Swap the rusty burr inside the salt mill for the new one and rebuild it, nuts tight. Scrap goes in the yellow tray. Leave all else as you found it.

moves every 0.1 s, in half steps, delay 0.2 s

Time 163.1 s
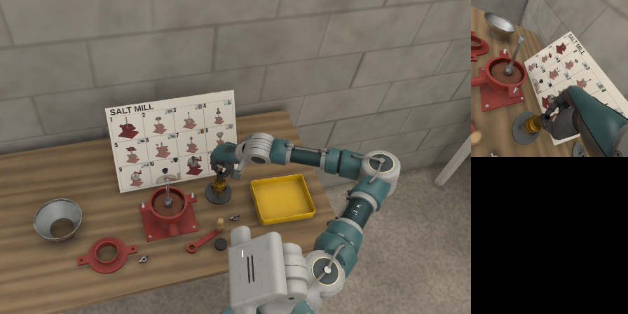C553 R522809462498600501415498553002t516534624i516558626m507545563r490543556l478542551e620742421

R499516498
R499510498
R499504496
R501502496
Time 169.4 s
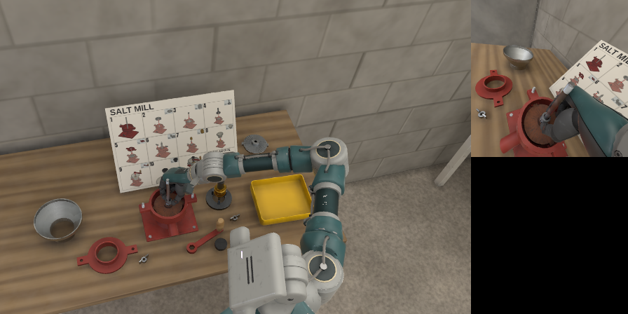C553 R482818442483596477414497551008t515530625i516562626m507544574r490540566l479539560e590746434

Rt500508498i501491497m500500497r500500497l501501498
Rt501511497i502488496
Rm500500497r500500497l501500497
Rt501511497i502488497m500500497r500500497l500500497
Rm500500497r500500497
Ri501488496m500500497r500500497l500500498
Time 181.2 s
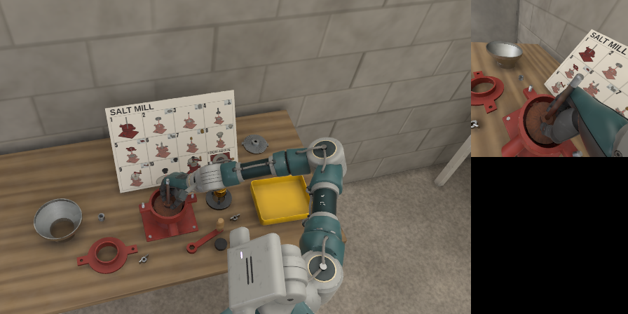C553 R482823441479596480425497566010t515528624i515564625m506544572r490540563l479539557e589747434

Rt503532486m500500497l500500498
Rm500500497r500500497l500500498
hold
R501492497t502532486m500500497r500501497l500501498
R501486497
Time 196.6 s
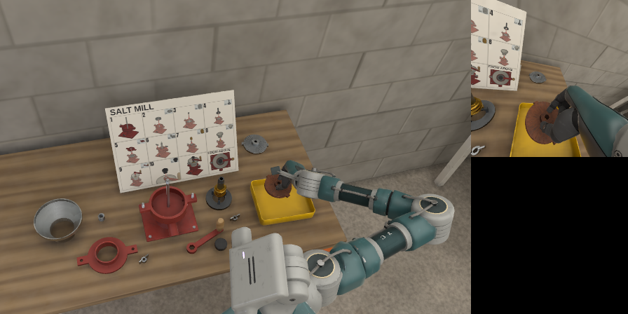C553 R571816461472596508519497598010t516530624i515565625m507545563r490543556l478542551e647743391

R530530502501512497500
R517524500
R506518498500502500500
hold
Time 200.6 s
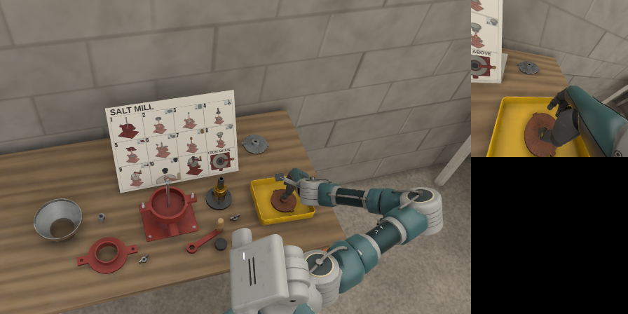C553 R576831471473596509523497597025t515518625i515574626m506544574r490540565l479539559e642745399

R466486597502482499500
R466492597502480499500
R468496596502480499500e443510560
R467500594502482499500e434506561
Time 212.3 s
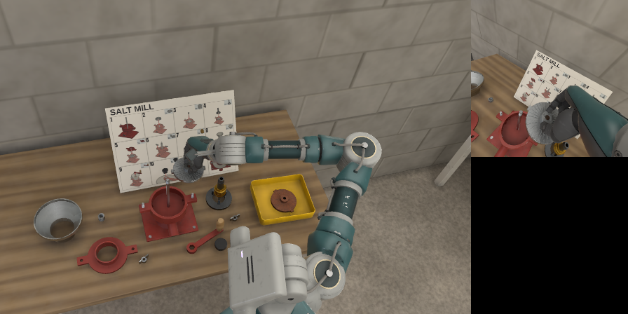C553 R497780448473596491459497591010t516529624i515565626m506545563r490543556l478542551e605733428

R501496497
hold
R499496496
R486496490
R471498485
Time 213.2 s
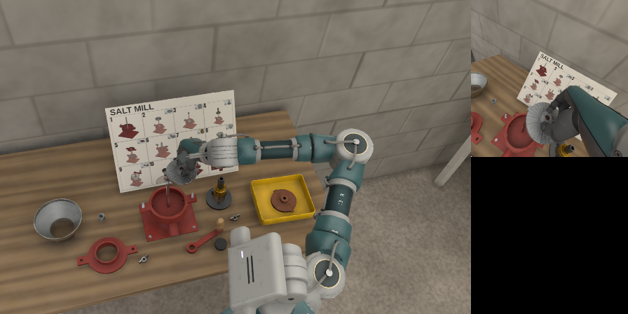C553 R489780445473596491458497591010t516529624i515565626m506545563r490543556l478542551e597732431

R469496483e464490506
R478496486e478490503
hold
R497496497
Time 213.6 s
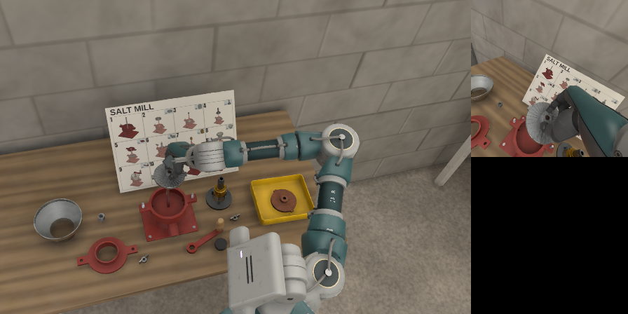C553 R482781442473596491458497591010t516529624i515565626m506545563r490543556l478542551e590730433

Rt503538482
hold
hold
hold
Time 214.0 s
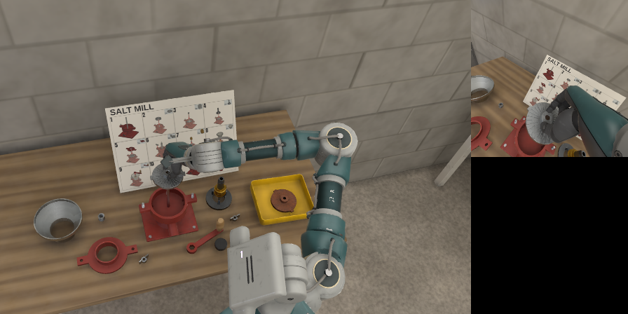C553 R482781442473596491459497591010t515529624i515565626m506545563r490543556l478542551e589730433

hold
R501506496
R500516494
R501518496
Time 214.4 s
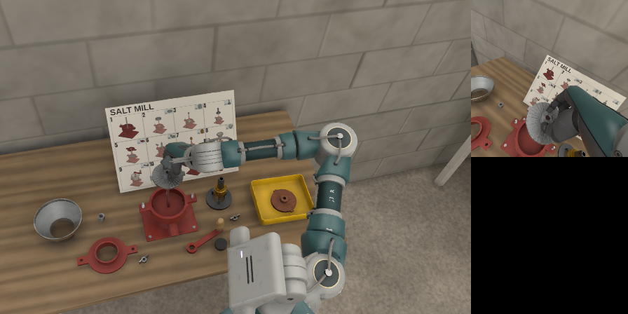C553 R482781442472596491458497591010t514530624i515565626m506545563r490543556l478542551e589730433

R501514496
R501510497
R501508496
R499504496
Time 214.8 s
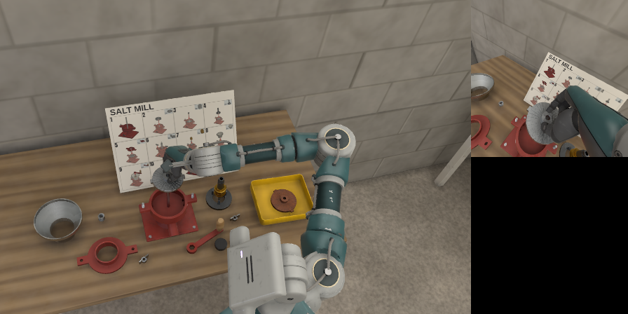C553 R482785441473596491458497591010t514530624i515565626m506545563r490543556l478542551e589732433

R499500496
hold
hold
R501510497
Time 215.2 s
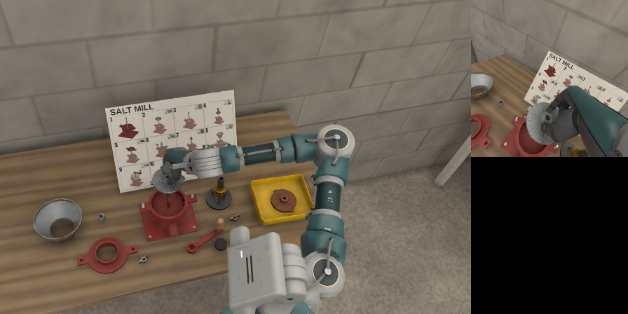C553 R482786441473596491459497591010t514530624i515565626m506545563r490543556l478542551e589733433

R501526497
R501538497500498500500
R499538498
R501540497500498500500e496516501
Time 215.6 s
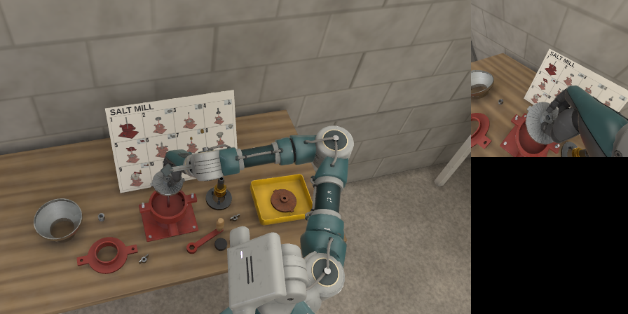C553 R482790441473596491458497591010t514530624i515565626m506545563r490543556l478542551e589734434

R501540497e496514501
R501540497502496499500e496516501
R501540497t506538482e496518501
R501540497500498500500
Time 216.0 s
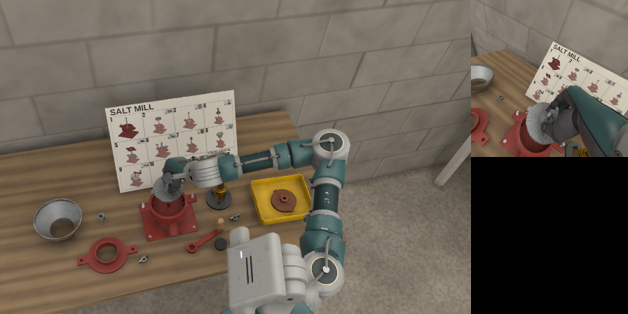C553 R482800441473596490456497590010t514530624i515565626m506545563r490543556l478542551e588739434

R501538497500498500500
R501538497
R501540497500498500500
R501540497500496500500
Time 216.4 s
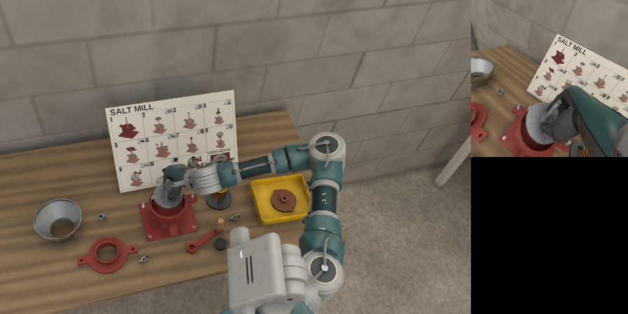C553 R482809441473596490455497589010t516529624i515565626m506545563r490543556l478542551e587743434

R501538497
R501530497
R501522497e494510500
Re498498501
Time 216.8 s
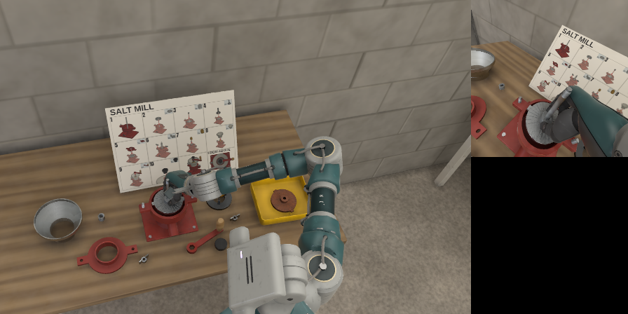C553 R482818441473596489453497588010t516529624i515565626m506545563r490543556l478542551e586747435

hold
R499496496
hold
hold
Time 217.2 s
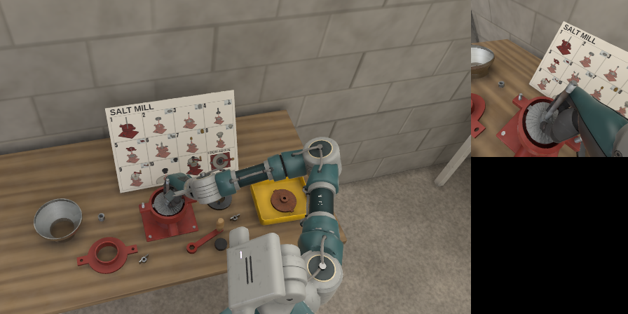C553 R482819441473596489453497588010t516529624i515565626m506545563r490543556l478542551e586747435

R501496497500498500500
hold
hold
R501498497500498500500
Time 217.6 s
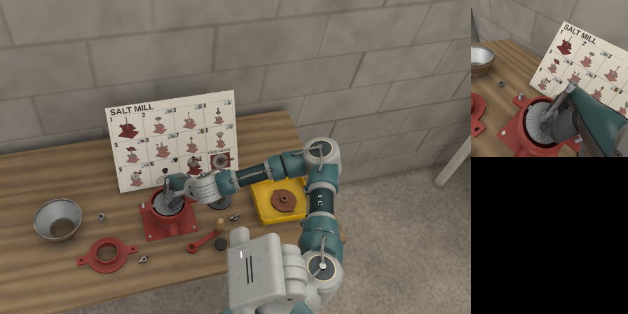C553 R482819441473596489453497588010t516529624i515565626m506545563r490543556l478542551e586747435

R499500498500494500500
R499502498
R501502497
R501500497
R501500497
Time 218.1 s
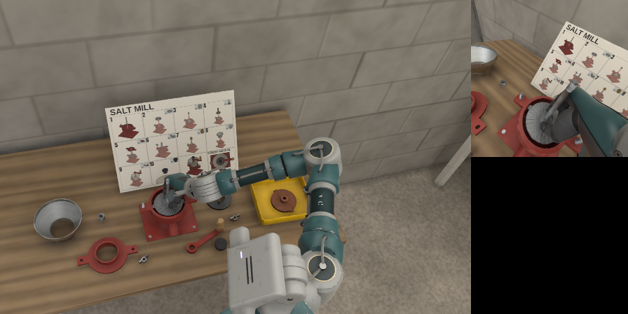C553 R482820441474596488450497587010t516529624i515565626m506545563r490543556l478542551e586747435

R499500498502496499500
hold
R501498497500502500500
R501498496501508502500t502538482
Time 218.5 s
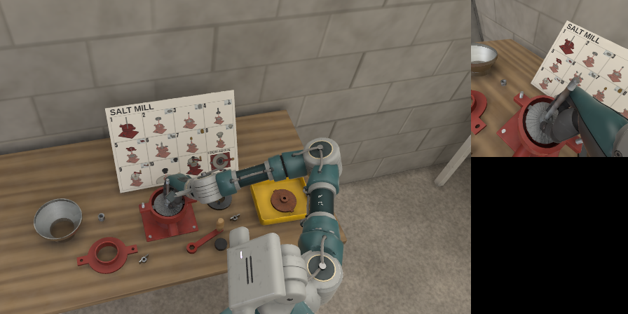C553 R482821441474596488449497586010t516529624i515564626m506545563r490543556l478542551e586748435

R501500496501504502500
R499502498500498500500
R501502497
R501502497
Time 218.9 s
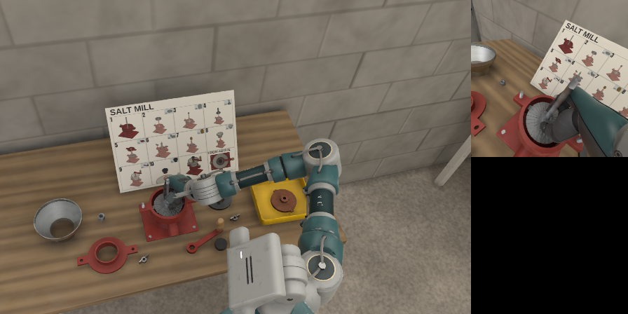C553 R482822441473596489451496587010t516529624i515565626m506545563r490543556l478542551e586749434

R501502497
hold
hold
hold
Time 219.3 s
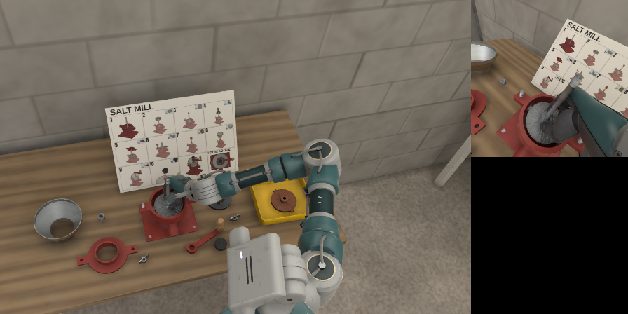C553 R482822441473596488450497587010t516529624i515565626m506545563r490543556l478542551e586749434

hold
R501500497t501520493i504478492
Rt500499500i500499500
Ri500501500
Rt499499500i499502500
Rt500499500i500501500
Rt500498500i500502500
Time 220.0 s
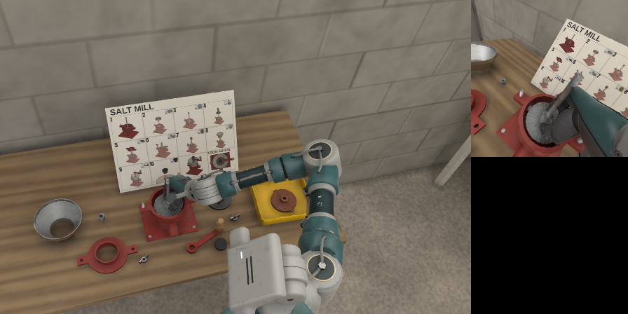C553 R482823441473596488450497587014t516527624i515568626m506545563r490543556l478542551e586749434

Rt499492499i500507499m500498503r500499504l500500502
Rt498490500i500508499m500498507l500499503
Rt498490500i500505500m500498508r500498507l501498506
Ri500501500m500500506
R499488496t500503500i501497500m500501505r500499506l501499505
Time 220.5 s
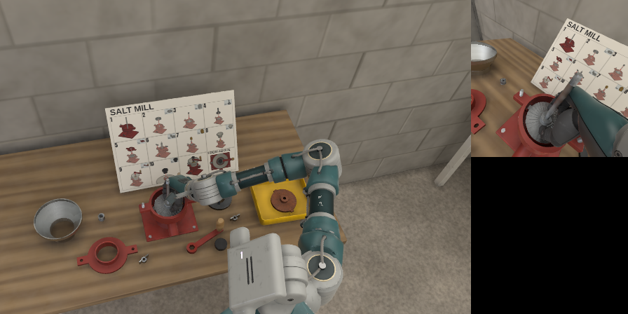C553 R482823441473596488450497587025t515519624i515575625m506543569r490541560l478540554e586749434

R499468496t501514498i502489498m500501501r500500502l500500501
R499438496t502524495i503480495m500500498r500500498l500500498e509466501
R499414496t502527492i503476492m500500497e514454497
R499398496t499491502i498509502m500500502r500500502l500500502e516448497
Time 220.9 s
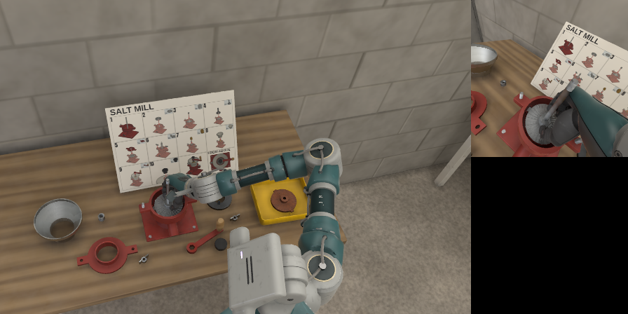C553 R482818441474596488450497587015t516526623i516568624m506544573r490541565l479539558e587748434

R499390496t498483504i497516504m500500502r500500502l500499502e515450495
R486386496t499480504i497518504m500500502r500500502l500500502e501448496
R468396494500504500500t500493501i499505501m500500502r500500501l500500501e474452498
R439414494500510500500t500499500i500499500
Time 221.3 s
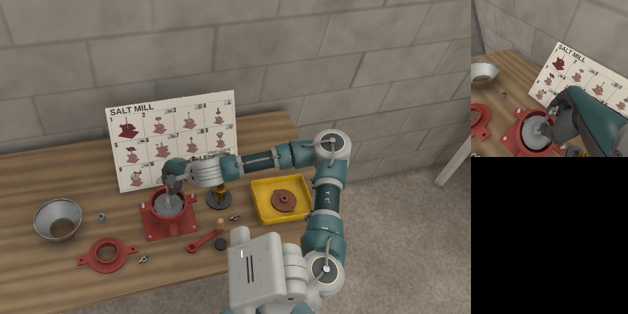C553 R481795441473596489450497587022t515522624i515573626m507543573r490540565l479539559e589735434

R413444492500514500500t500502500
R395478490500516500500
R390506489500518500500e378492496
R397532491500516500500
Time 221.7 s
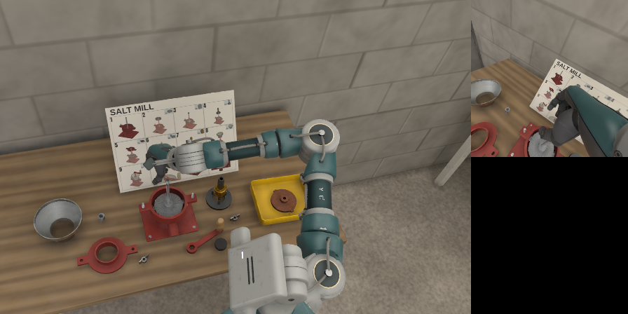C553 R465782440473596491458497591022t515521625i515573626m507543574r490540566l478539559e572729434

R410556491502514499500
R428580493502512499500
R443596494503510501500
R454604497501508502500e440556485
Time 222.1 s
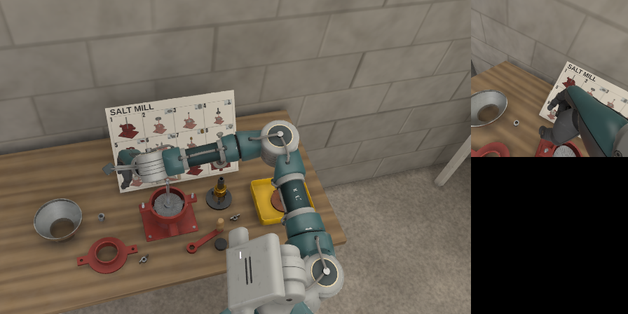C553 R446793439473596493468497595022t515521625i515573626m507543574r490540566l478539559e549733432

R458606495501508502500
R458604495503508501500
R458606495502506499500
R463602496500506500500e446568468
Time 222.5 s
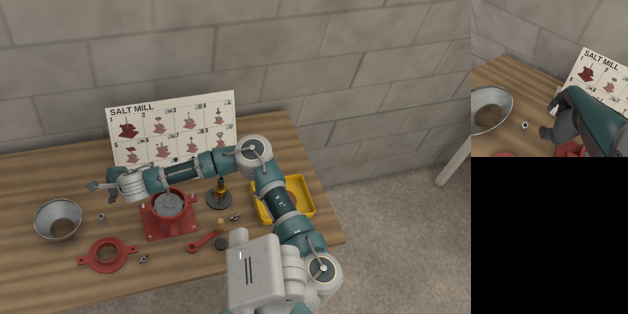C553 R437812438472596495473497596022t515521625i515573626m507543574r490540566l478539559e540742429

R467592497501506502500e452558466
R475574496e464548470
R489552498e478536480
R499530498
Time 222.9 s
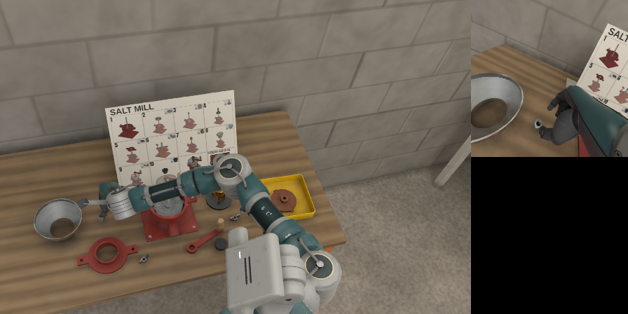C553 R429834438471596496477497597022t515521625i515573626m507543574r490540566l478539559e527758422

hold
R501502497
hold
hold
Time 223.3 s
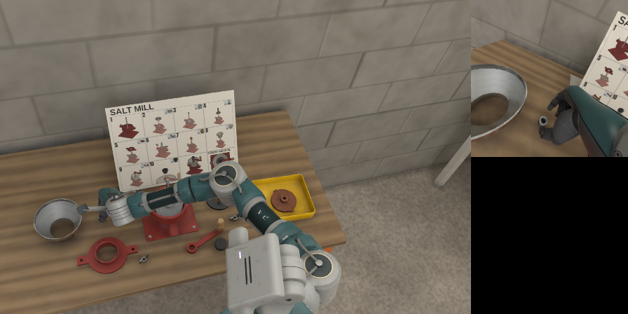C553 R429838438471596496477497597022t515521625i515573626m507543574r490540566l478539559e526760421

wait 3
R499510496499502498500
R499520496
R500524494
R501520496
R501516497
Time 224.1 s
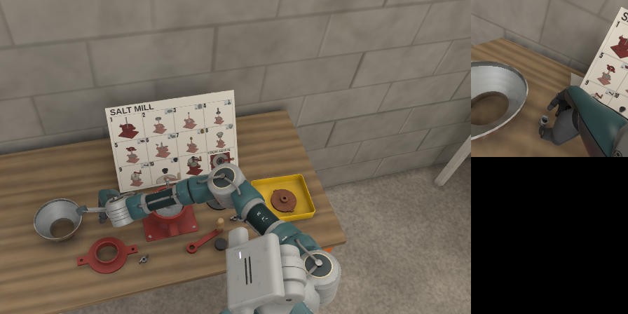C553 R428840438472596496478497597022t515521625i515573626m507543574r490540566l478539559e525762420

R499512498
hold
R501502497
hold
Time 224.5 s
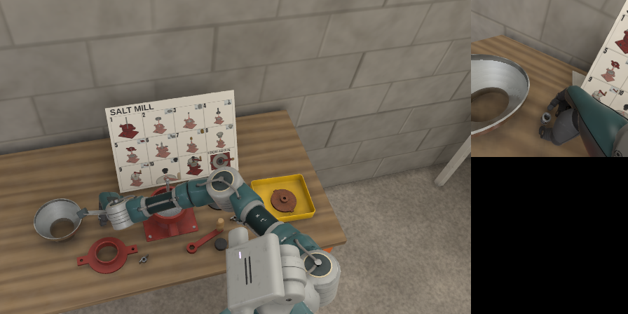C553 R428844438472596496478497597022t515521625i515573626m507543574r490540566l478539559e525764419

Rt500505500i500493500
hold
Rt500505500i500493500
Rt500505500i501492500
Rt500505500i501493500
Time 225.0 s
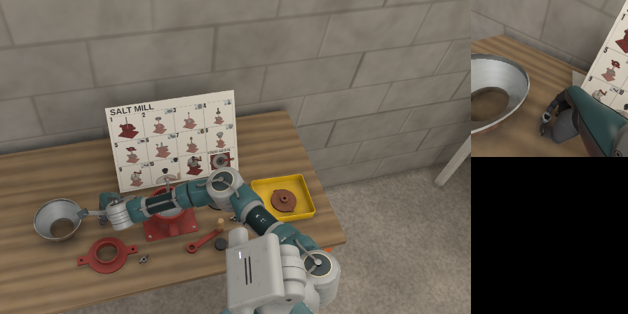C553 R428844438472596496478497597015t515525625i515567626m507543574r490540566l478539559e525764419

Rt500505500i501492500
Rt500501499i500496499
Rt500505498i501493497m500500499r500500499
Rt501510497i502489496m500500497r500500497l501500498
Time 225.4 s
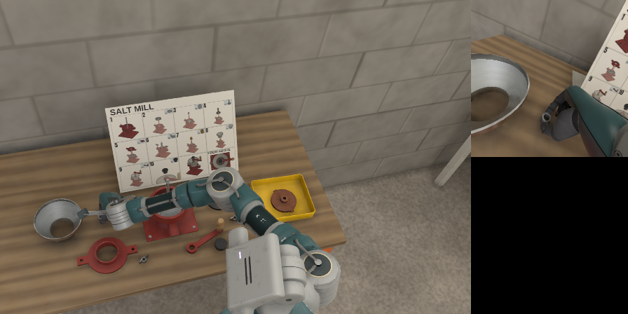C553 R428844438472596496478497597008t515528625i516561627m507543575r490540566l478539559e525764419

Rt501514496i502489496
Rm500500497r500500497l501501497
Rm500500497r500500497
Rt502512497m500500497l500500498
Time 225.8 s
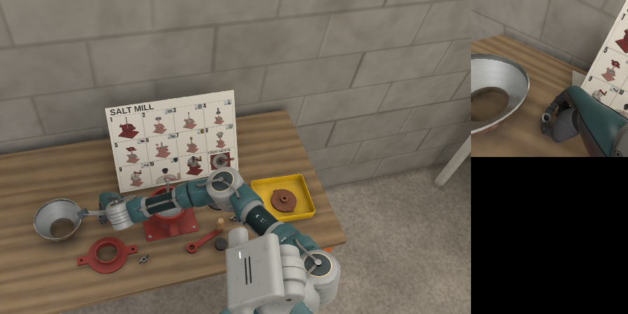C553 R428844438472596496478497597007t515529624i516559625m507543572r490540563l479539557e525764419

Ri502488496m500500497r500500497l500500498
hold
R501488497m500500497r500501497l500501498
R501468497
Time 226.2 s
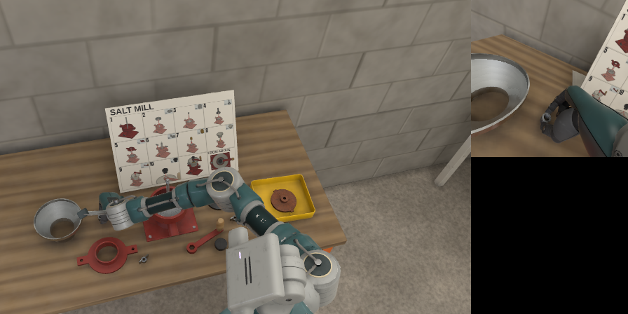C553 R428844438472596496478497597007t515529624i516559626m507544568r490540560l479540554e525764419

R510444499500496500500m500500497r499501498l500501498e515462520
R523422500500490500500e533444533
R537408504500484500500m500501497r500501498l500501498e555438542
R544402504500482500500e565436541
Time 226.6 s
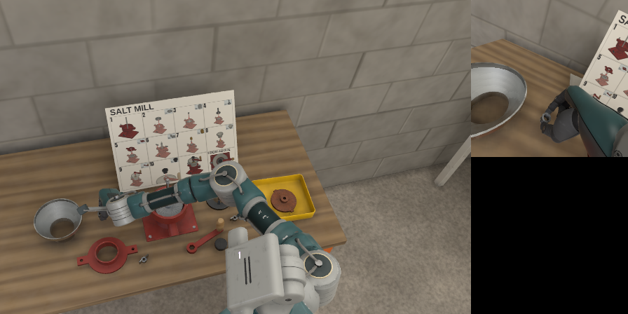C553 R431834438472596496475497597007t515529624i516559626m507544565r490541557l478541552e529757423

R546400505500482500500e568436536
R546398503500482500500
R544400504499480498500
R544400504499480498500e565444517
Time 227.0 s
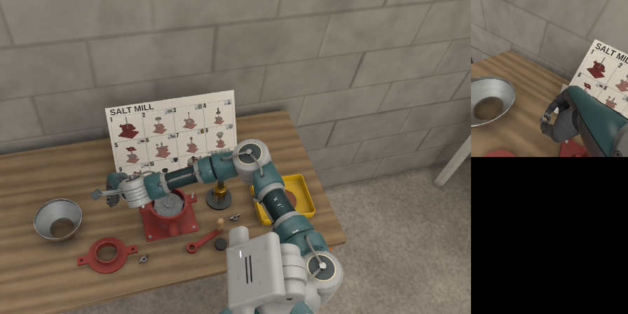C553 R440813439472596492463497593008t515529624i516559626m507545563r490542556l478542551e543744431

R548400504500480500500e568440512
R554404504500478500500
R564414507498474501500
R575428510497468499500
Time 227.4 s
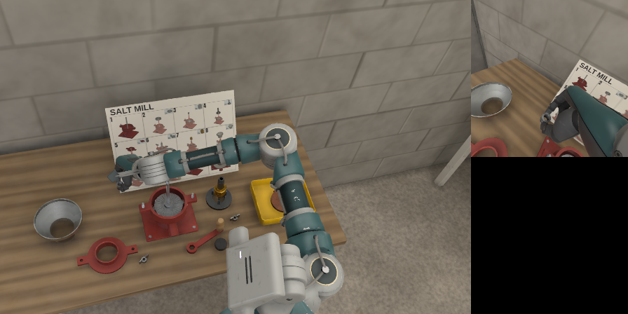C553 R450793441474596489450496586008t515529624i516559626m507545563r490542556l478542551e558732434

R587448512499464498500
R593468512500462500500
R591488511500464500500e603512492
R584502511500466500500e589516488
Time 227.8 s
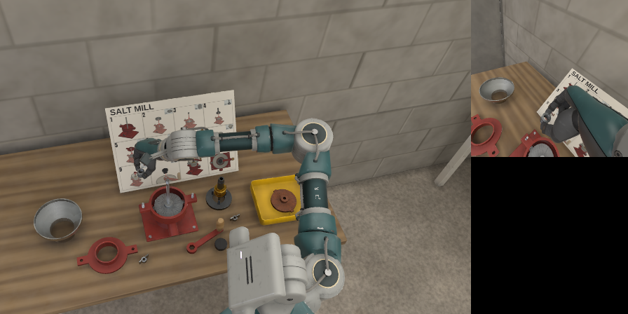C553 R468781443478596482430497572008t515529624i516559626m507545563r490542556l478542551e580729434

R568508508500470500500
R548508504499478498500
R526504502499488498500
R510502499
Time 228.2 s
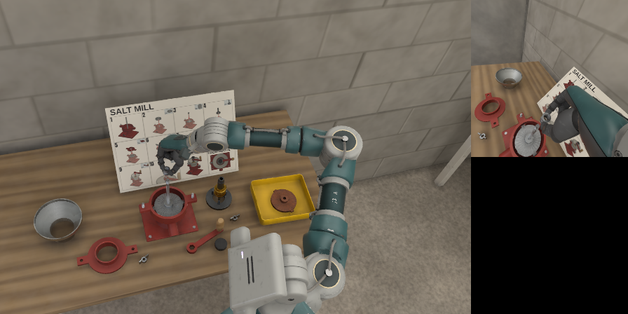C553 R482782445481596478418497557008t515529624i516559626m507545563r490542556l478542551e593732432

hold
hold
hold
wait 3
R494500487t503512497i501489496r499501500
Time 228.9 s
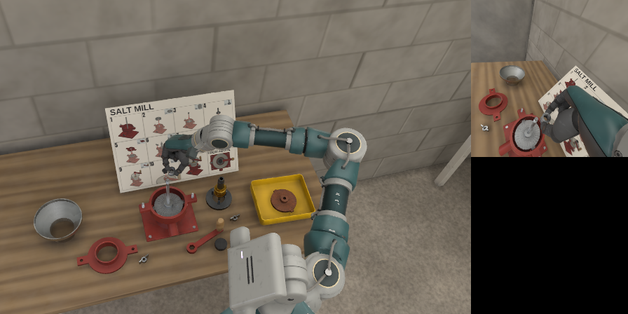C553 R484783446483596477416498554008t515529624i516559626m507545563r490542556l478542551e596733432

R488502479
R486502477
R490502482
R494500489
hold
